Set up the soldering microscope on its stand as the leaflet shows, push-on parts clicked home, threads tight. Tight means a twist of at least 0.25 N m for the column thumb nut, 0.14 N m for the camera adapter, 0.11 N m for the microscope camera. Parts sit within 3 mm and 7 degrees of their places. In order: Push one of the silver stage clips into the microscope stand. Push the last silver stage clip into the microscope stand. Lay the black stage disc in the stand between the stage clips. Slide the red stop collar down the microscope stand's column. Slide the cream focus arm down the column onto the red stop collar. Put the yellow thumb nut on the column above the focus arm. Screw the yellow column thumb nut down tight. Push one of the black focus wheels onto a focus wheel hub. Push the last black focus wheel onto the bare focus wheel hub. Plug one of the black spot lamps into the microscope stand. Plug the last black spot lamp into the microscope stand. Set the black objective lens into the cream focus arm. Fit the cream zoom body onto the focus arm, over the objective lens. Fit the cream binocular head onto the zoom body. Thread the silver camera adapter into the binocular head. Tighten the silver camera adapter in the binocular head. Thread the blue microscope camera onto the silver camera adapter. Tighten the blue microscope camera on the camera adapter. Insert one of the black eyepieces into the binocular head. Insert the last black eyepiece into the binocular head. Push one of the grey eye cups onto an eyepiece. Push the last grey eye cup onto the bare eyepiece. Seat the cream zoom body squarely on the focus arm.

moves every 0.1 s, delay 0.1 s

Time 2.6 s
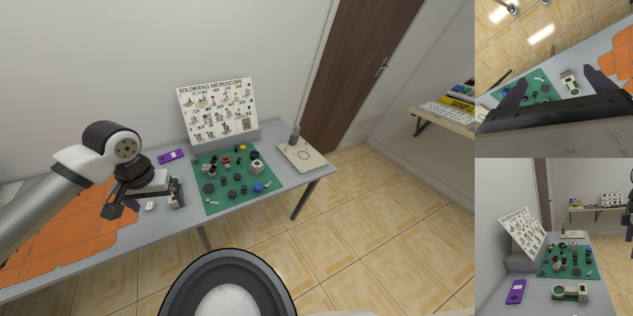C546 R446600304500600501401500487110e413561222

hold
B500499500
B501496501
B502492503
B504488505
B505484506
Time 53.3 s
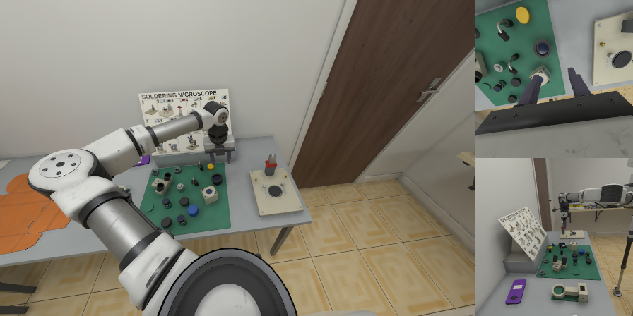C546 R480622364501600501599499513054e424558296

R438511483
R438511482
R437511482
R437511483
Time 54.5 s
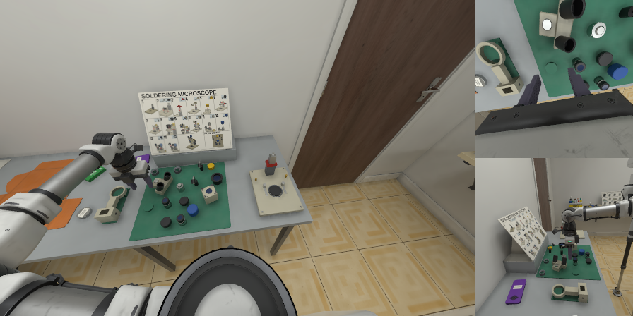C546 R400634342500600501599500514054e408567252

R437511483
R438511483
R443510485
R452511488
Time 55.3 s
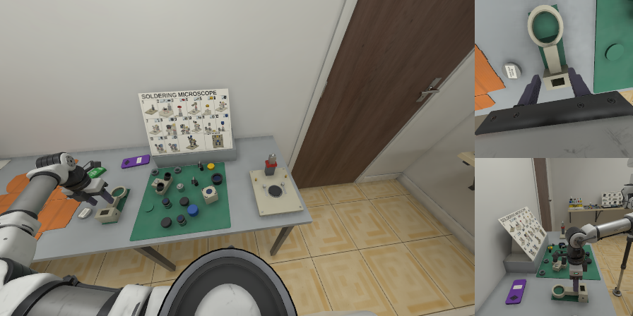C546 R363646331500600500599500514054e408576253

hold
hold
R501507501
R502514501
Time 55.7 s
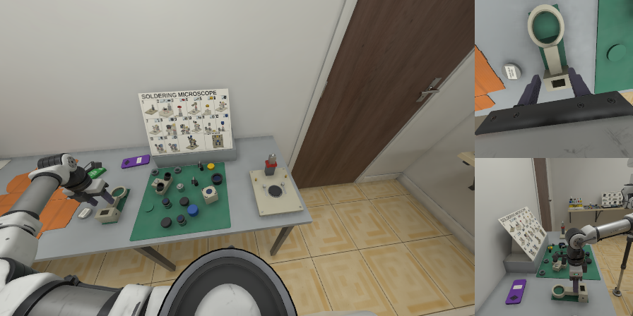C546 R363647331500600501599500514054e408576253

R503517501
R502516500
R501514500
R500513500
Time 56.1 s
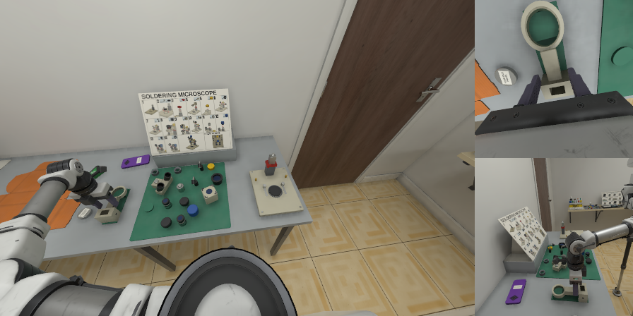C546 R364654332500600500599500514054e408579253

R500513500
R500512500
R500508500
hold
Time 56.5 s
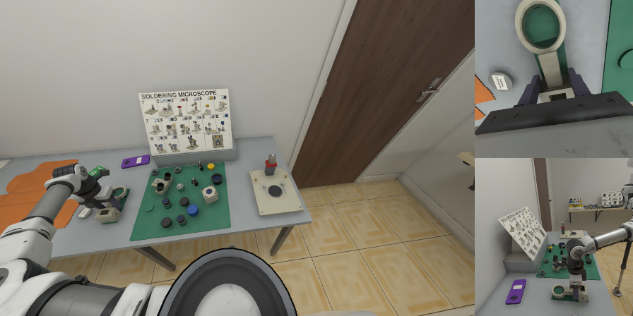C546 R364659332500600500599500514054e408582254

hold
R500500500500500500460
R500500500500500500460
R500500500500500500460
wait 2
R500500501500500500460
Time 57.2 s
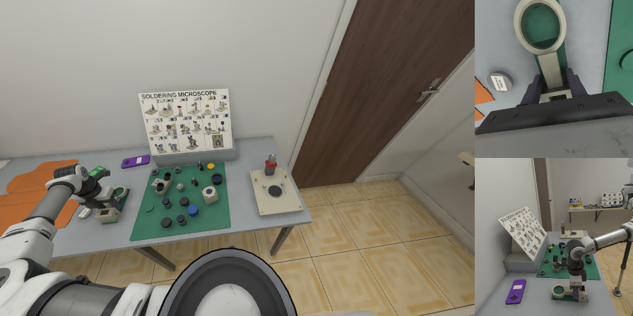C546 R364659332500600500599500514039e408583254

hold
hold
R500500500
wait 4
R500489500
R501477501500501500500
R506463502500503500500
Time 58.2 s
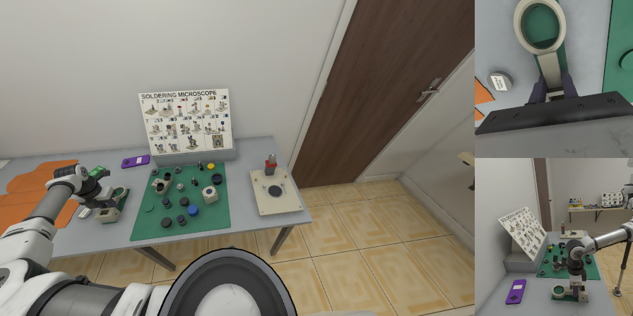C546 R364658331500600500599500514027e408582254

R515457503500507500500
R532463507500516500500
R549475511499525500500
R559484513499529500500
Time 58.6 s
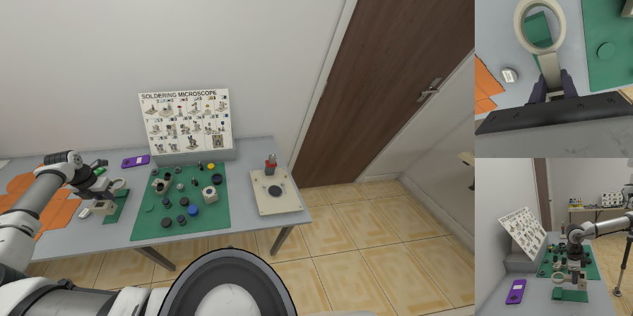C546 R370643333499600501600501502027e408573251

R560487513500530499500
R560488514500531499500
R561488514500531499500
R562488515500531499500
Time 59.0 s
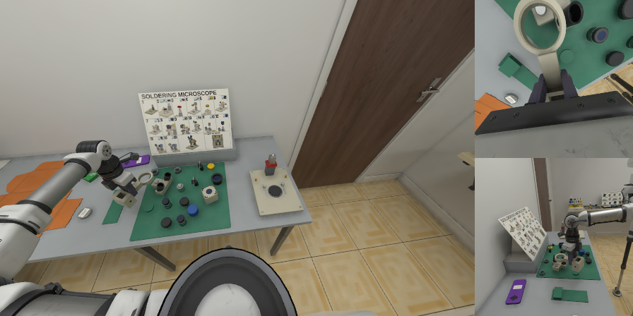C546 R395637339499600500591501459027e408569249

R561488514500531499500
R561488514499530500500
R560488514500530500500
R560489514500531500500e504499528
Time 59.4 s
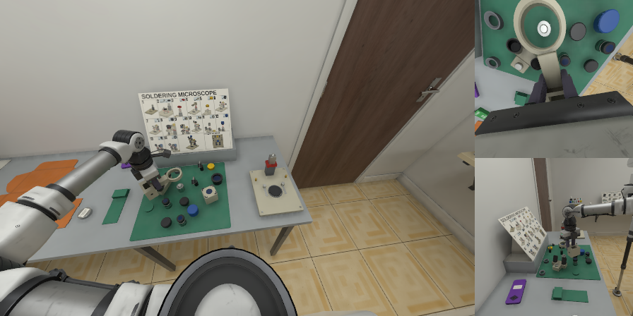C546 R421633345500600500564500424027e409566255

R560489514500530499500
R561488515500530499500
R560488514500530500500
R560488514500531500500
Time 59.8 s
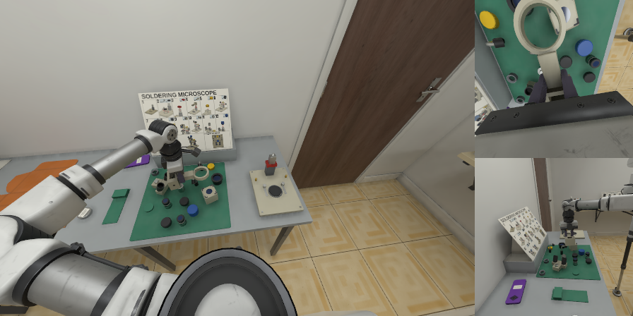C546 R447628351500600500525500403027e411565268

R560488514500530500500
R560488515500530499500
R560488515500530499500
R560488514500530500500
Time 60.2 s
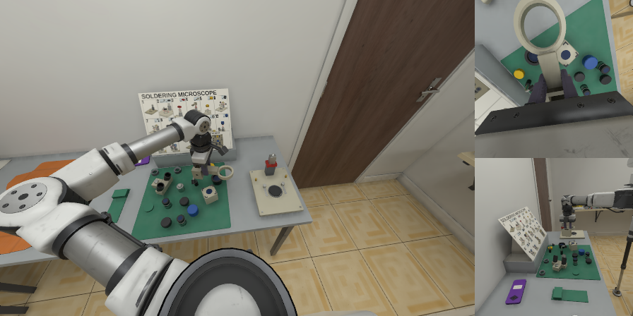C546 R472624357500600500480500402027e417563285

R560488514500530500500
R560488515500530500500
R560488515500530500500
R561488514500530500500
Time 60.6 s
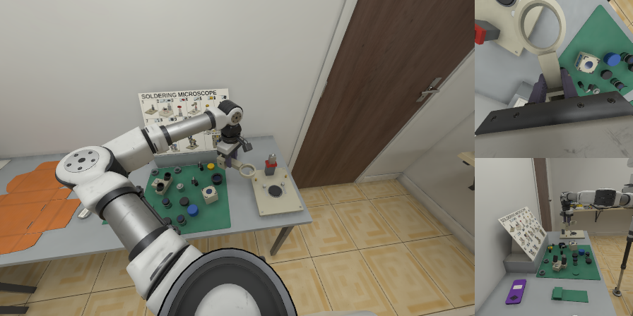C546 R498619363500600500440500420027e429561304

R561488514501530499500
R560489514501530499500
R558489514500530500500
R553490513500527500500
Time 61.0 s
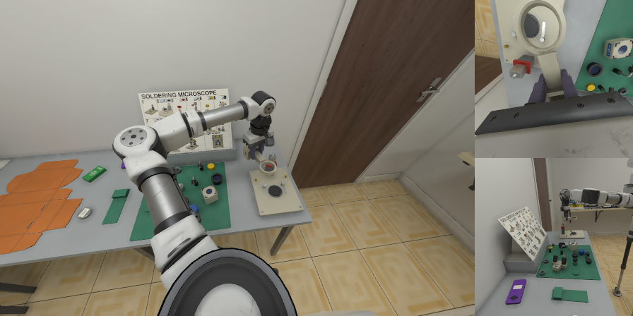C546 R524615369500600500411500454027e447560320

R545493511501522499500
R528503507501514499500
R512512503500506500500
R503511501500502500500
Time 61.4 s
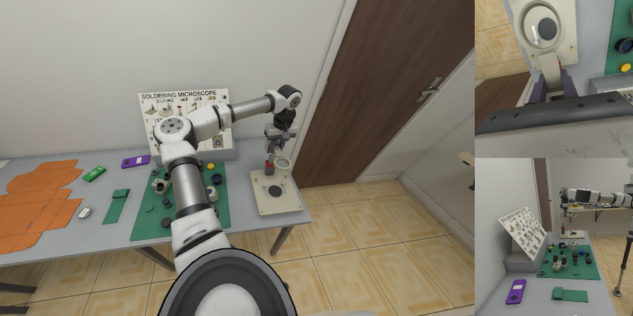C546 R543613373500600500401500485027e463561329

hold
hold
hold
R499501500
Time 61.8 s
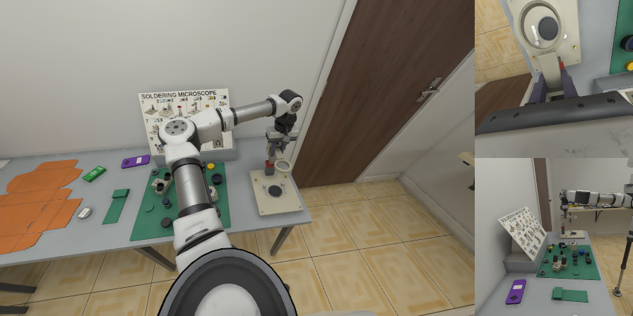C546 R544616374500600500401500487027e464562330

R500505499500499500500
R500509499
R500511499
R500510500
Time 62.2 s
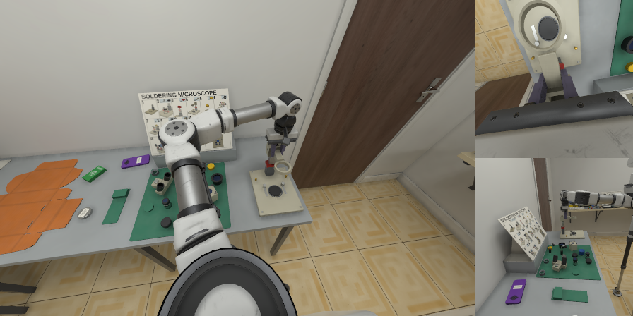C546 R544619373500600500401500486027e464563330

R500509500
R500508500
R500508500
R500513501
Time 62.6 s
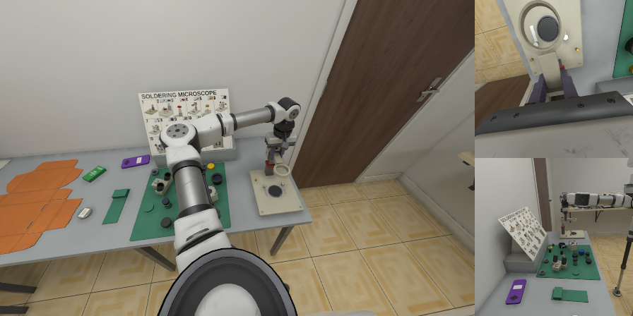C546 R544623373500600499401500486027e464565330

R500517501
R500518501
R500517501
R500513501
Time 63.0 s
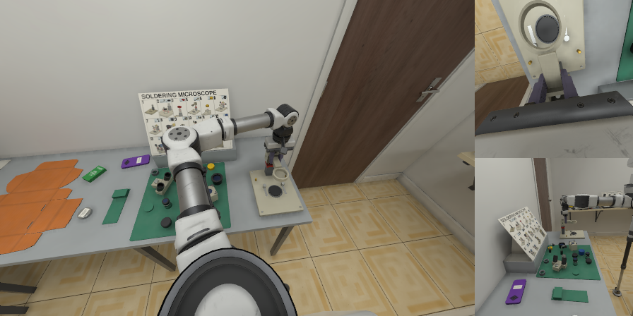C546 R544630373500600499401500486027e464569330

R500508501
R500503501
hold
hold
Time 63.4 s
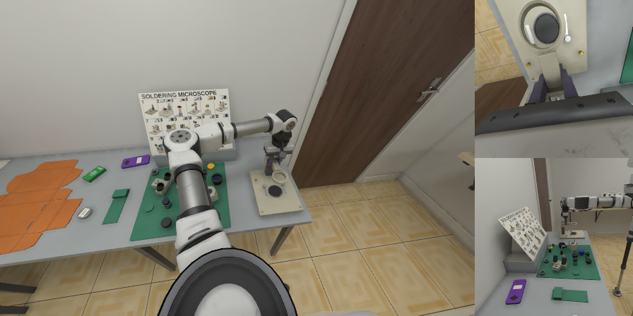C546 R544634373500600500401500486027e464571330

R500501501500500500516
hold
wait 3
R500501500
hold
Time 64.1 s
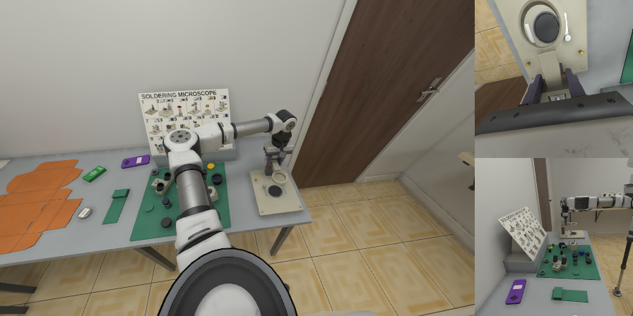C546 R544634374500600500401500486043e464571330

hold
R500489500
R499477500
R498465501
R493461502
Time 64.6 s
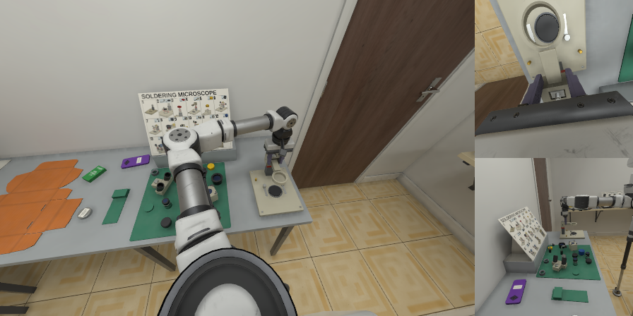C546 R544630374500600500401500486043e463568330

R475473507500499500500
R455491512
R445509515500498500500
R445519515500498500500
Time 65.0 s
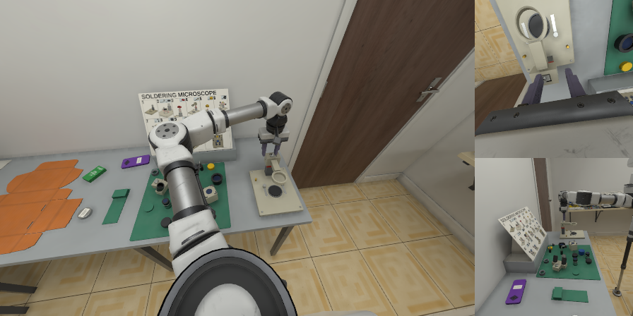C546 R533619376500600500401500485043e457563327

R446524515500498500500
R445525515500498500500
R445524515500498500500
R445524515500498500500
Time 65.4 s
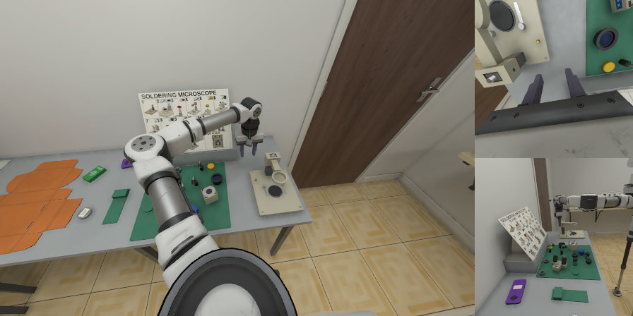C546 R510628383501600500402501482043e445568319

R445524515
R445525515500498501500
R446524515
R447523514501498500500
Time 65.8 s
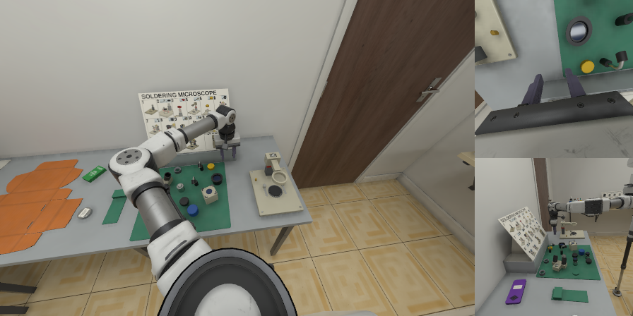C546 R487638389501600500402501480043e437573313

R452522513501498500500
R461521511
R476521507
R490519503
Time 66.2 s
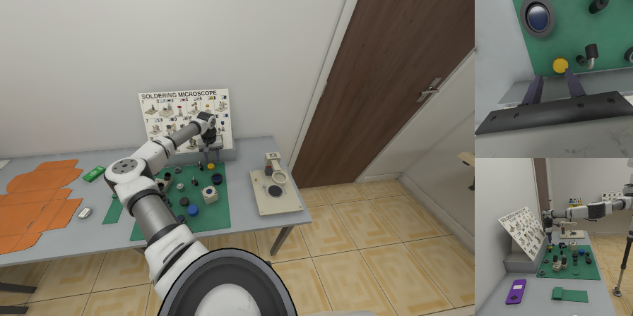C546 R467648395501600500403501478043e434579310

R498512501
R500504500
R500500500
hold
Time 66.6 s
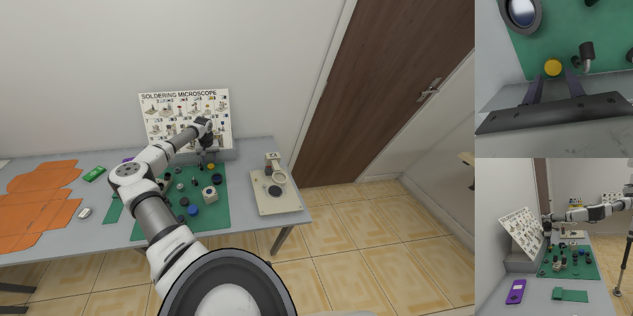C546 R464653395500600500403500478043e434581310

R500501500
R501507499
R502514497
R501516497
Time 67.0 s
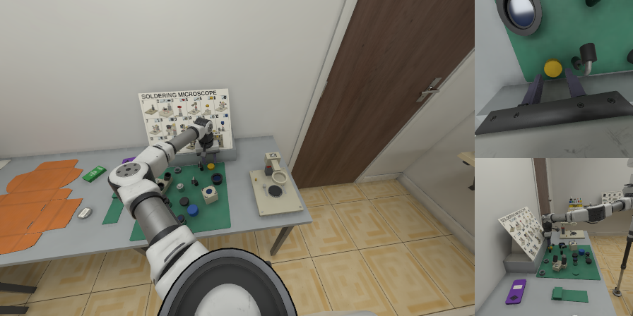C546 R464655395500600500403500478043e434582310

R500515498
R500513499
R501512500
R501508500
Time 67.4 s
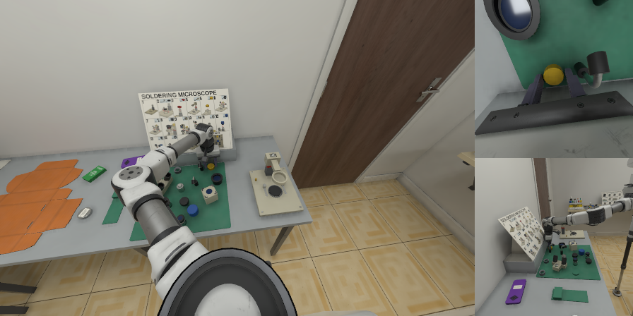C546 R464661394500600500403500478043e434585310

hold
hold
R499500500500499500460
R500500500500499500460
R500500500500500500460
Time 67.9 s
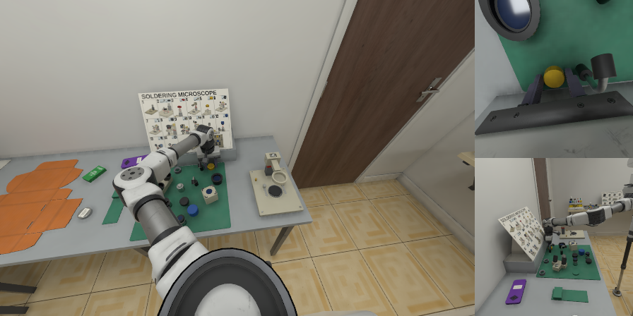C546 R464663394500600501403500477043e434586310

hold
hold
R500500500500500500490
R500500500500500500490
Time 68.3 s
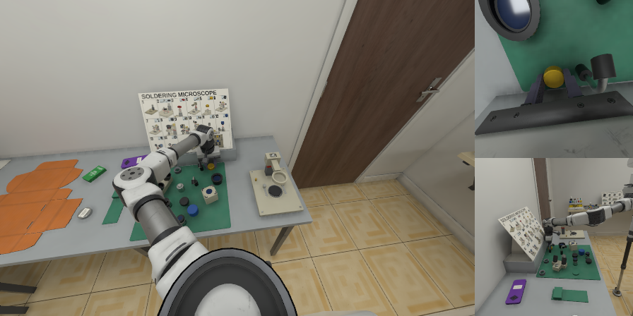C546 R464663394500600501403500477036e434586310

R500500500500500500490
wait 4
R500489500
R501477500500499500500
R504470499500491500500
R509470499500483500500
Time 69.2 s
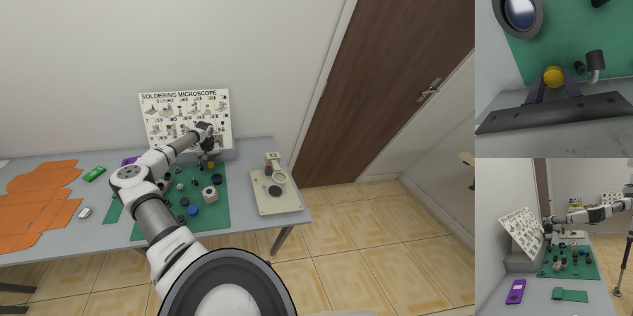C546 R465657394500600501403500475036e434583310

R515475498499475500500
R518480497499469500500
R520486496500466500500
R520488497500466500500
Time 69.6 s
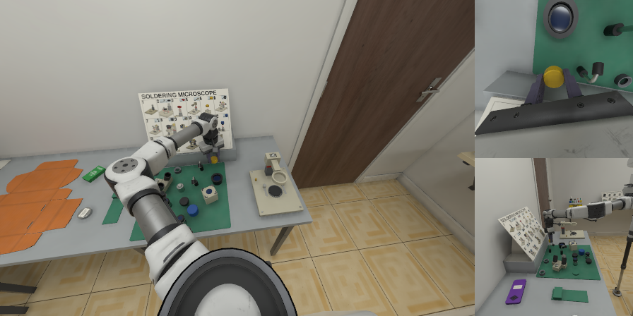C546 R471647393500600500420500440036e434578311

R520490497500466500500
R520490497500465500500
R520490496500465500500
R520489496500466499500
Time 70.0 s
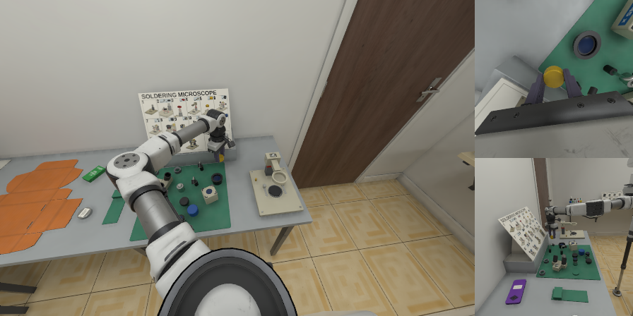C546 R480642392500600500459500409036e436575312

R520490496500466499500
R520490496500465500500
R520490497500465500500e506496505
R520490497500466500500e506497505
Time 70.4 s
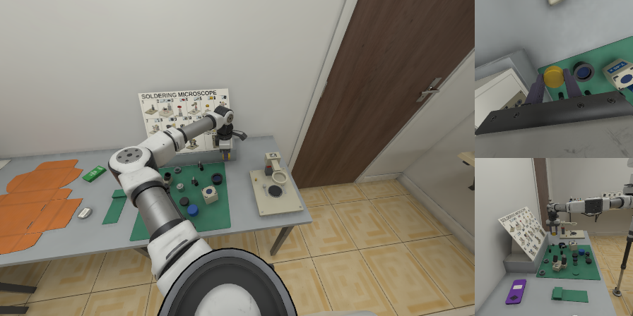C546 R488638390500600501508501400036e438572314

R520490497500466500500
R520490497500465500500
R520491496500465500500
R520490496500466500500
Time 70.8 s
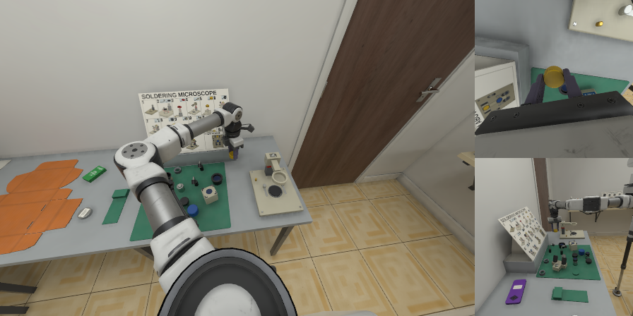C546 R497634389500600501555500417036e441570317

R520489496500466500500
R520490497499465500500
R520490497500465500500
R520490497500465500500
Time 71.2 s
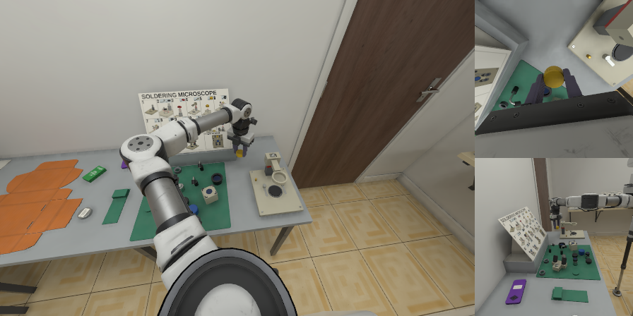C546 R505630387500600500589500454036e444567319

R521490496500466500500
R520490497500466500500
R521490497500465500500
R520490497500465499500
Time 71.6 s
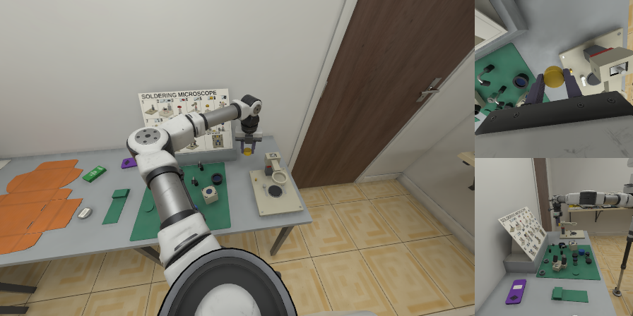C546 R514625386500600500600500502036e449563322

R520490497500466500500
R520490497500466500500e512494506
R521490497500465500500e513493506
R520490497500465500500e512492505
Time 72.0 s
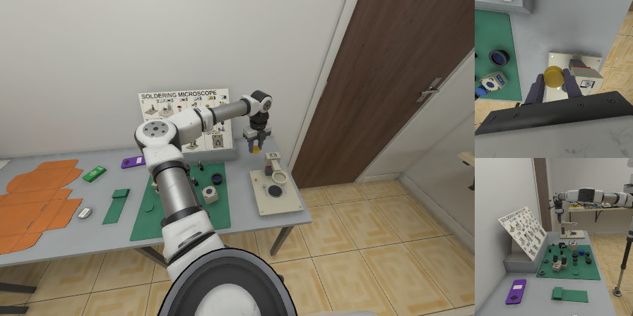C546 R523621385501600500586499550036e454560324

R520489497500465500500e513491505
R520490497500466500500
R521490497500466500500
R520490497500465500500
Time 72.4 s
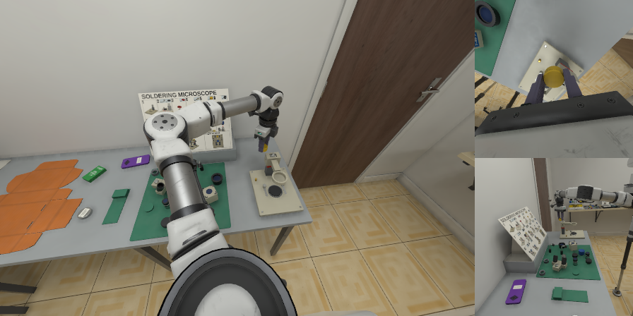C546 R531617383501600500551499586036e459556326

R520491497500466500500
R519494497500467500500
R517499497500471500500
R513505498500476500500
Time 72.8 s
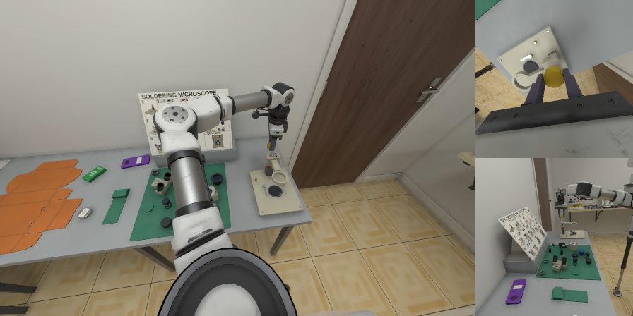C546 R540613382501600500505500600036e465552328

R508514499500486500500
R503519500500494500500
R500515500
R500505500
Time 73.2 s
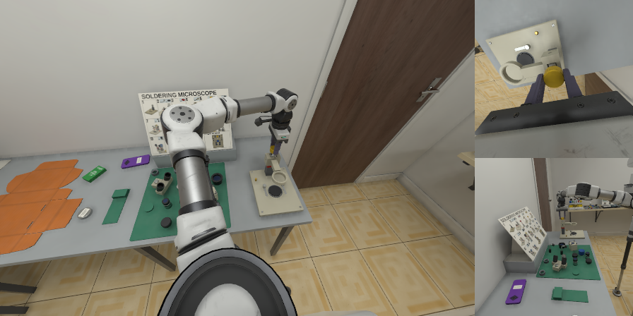C546 R542619382500600500486500599036e468553329

hold
hold
R500503500
R501505499
R501507499
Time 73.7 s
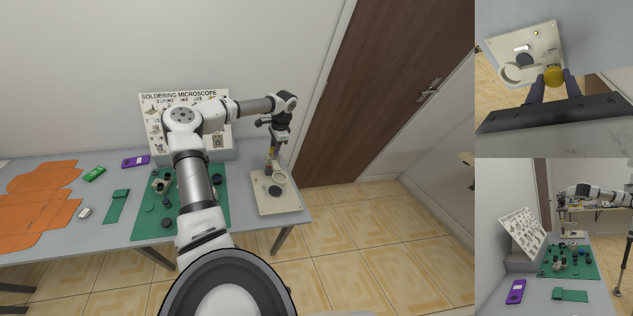C546 R543620382500600501487500599036e468553329

R500507500
R500507500
R500507500
hold
